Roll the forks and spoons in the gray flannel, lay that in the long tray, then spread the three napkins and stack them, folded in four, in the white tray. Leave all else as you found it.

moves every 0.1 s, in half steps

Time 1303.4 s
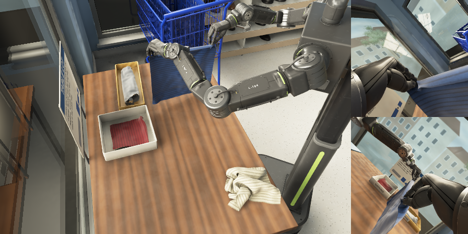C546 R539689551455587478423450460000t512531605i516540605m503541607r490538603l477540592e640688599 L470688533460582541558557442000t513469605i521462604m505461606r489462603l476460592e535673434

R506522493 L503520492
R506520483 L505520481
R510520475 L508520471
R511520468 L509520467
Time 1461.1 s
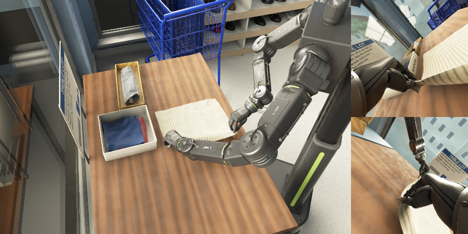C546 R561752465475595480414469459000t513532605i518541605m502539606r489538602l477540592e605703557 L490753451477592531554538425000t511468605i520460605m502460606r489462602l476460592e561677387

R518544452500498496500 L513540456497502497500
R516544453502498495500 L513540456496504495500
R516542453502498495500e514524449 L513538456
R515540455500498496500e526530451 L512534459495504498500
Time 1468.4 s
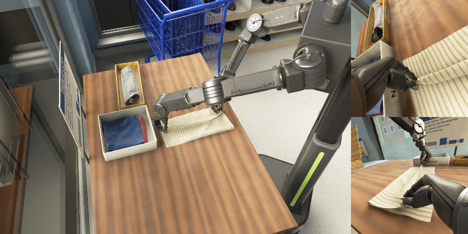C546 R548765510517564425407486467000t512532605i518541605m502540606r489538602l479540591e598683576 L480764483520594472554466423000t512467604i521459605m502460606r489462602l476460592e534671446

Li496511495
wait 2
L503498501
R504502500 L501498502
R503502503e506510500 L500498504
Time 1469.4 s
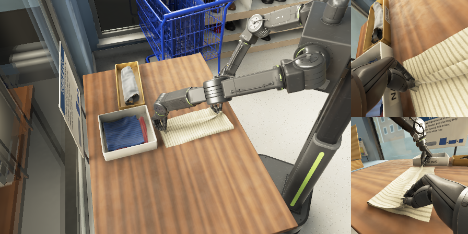C546 R548765510517564425407486467000t512532605i518541605m502540606r489537602l479539591e600684577 L479765485520594472554466423000t510468604i515458605m502460606r489462602l476460592e535673449

R503506507e506510500 L500502511
R503506507
L500500506
hold
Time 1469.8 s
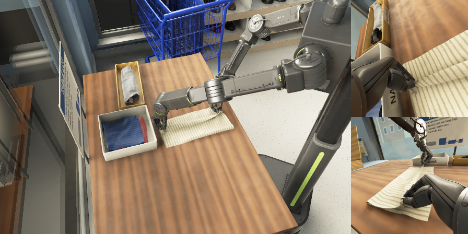C546 R548765511517564425407486467000t512532605i518541605m502540606r490537602l480539591e600685577 L479765486520594472554466423000t510468604i515458605m502460606r489462602l476460592e536675451

hold
L502498499
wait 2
Rt502519492i499489495m502496497r499504501l496502501 Lt505484494i502511496m502505497r500498500l500498500
Rt501506496i500501499m501505499r498512502l495508502 Lt504496498i503500499m501496499r500493500l498492501
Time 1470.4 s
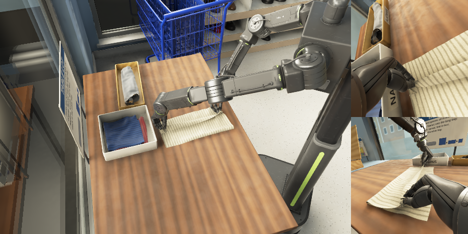C546 R548765511517564425407486467000t513532605i518541605m502540606r490537601l480539591e600685577 L479765487520594472553466423000t510468604i515458605m502460606r489462602l476460592e536675452

Rt500492499i500514501m501519501r498519502l495522502 Lt503509500i502487501m501482501r498482501l499483501
Rt500486500i500517501m500518500r498523502l496519501 Lt502514500i500482500m501484499r499481500l501483500
Rt500483501i499518499m501515499r500517501l496518500 Lt501515500i500482500r500486500l501487499
Rt500491501i499509499r501511500l498513498 Lt500508500i500490499m501493499r501492499l501494499
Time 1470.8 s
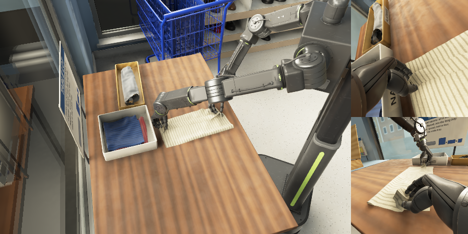C546 R548765512517564425407486467024t513521604i519557606m503558606r489555602l479557592e601685578 L479765487520594472553466423023t513479604i517443606m503444606r488443602l476442592e536675452

Rt500497500m501502499r501511499l497509498 Ll501495499
Rr501510499l498507498 Lr501498500l501497500
Rr501505500l498504499
Rr500498501l498502500 Ll500499500
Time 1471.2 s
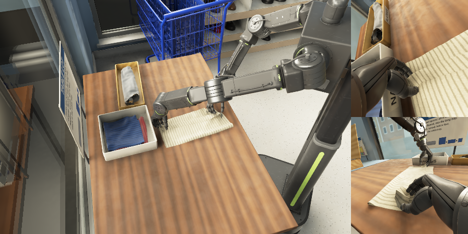C546 R548766512517564425407486467030t513518604i518561605m504561605r490567601l478567590e601685577 L479765487520594472554466423030t513482604i518439605m504440606r490439602l477437592e536675452

Rr499495501l498500501
Rl498498501
Rl498497501
Rr500499500
Rl498498501
Rl498497501
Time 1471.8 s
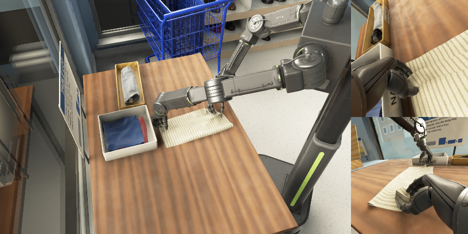C546 R548765512517564425407486467030t513518604i518561605m504561605r489561602l477567591e601685577 L479765487520594472553466423030t513482604i518439605m504439606r490439602l477437592e536675452

Rl498496501
Rl498495501
hold
Rl497495500
Rl497495500
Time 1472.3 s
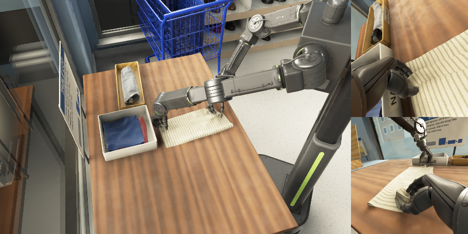C546 R548765512517564425407485467030t513518604i518561605m504561605r489561602l477564592e601685577 L479765487520594472553466423030t513482604i518439605m504439606r490439602l477437592e536675452

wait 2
Rl496496500
L506496500
Rl497496500 L507496502
R504502500499500498500l497497500
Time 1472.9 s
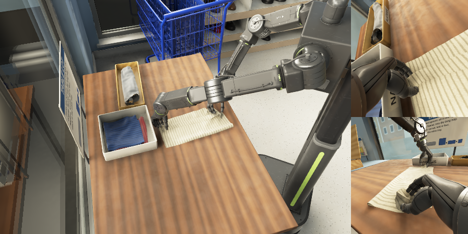C546 R548765512517564425407485467030t513518604i518561605m504561605r489561602l477562592e601685577 L479765487520594472554466423030t513482604i518439605m504439606r490439602l477437592e536675451

hold
hold
hold
R503496501 L506492500t500496500i500505500m500506500r500505500l500505500
R503490503 L511486500
